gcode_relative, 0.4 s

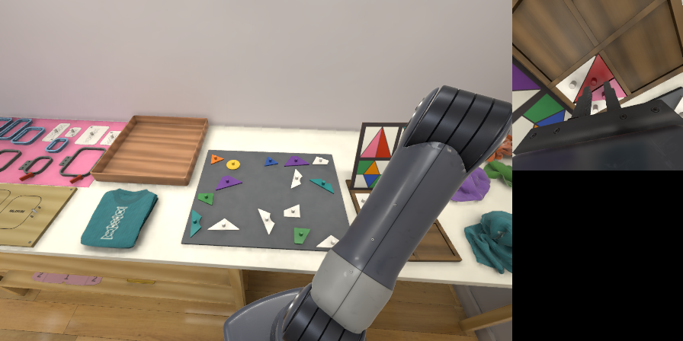R 328 -403 47, 0 0 -100, -81 58 0, 25. Base. Camera 17 129 690, 66 -19 -73, -28 -96 0

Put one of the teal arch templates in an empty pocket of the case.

G91 G1 X16.6 Y75.4 Z9.8 A-0.1 B0.0 C0.7 S24.8
